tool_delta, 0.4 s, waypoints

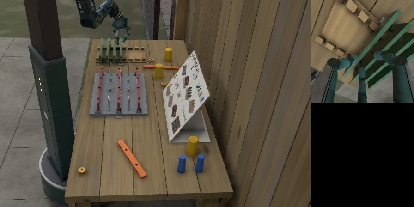R -182 951 2030, 0 100 0, -98 0 -20, 44, tips 0 -21 153, 36 21 153, -24 14 153. Base. Camera 1054, 3 58 82, 100 -5 0

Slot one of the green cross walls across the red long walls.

R504499542501500501501i500501500m500500500 B500500500
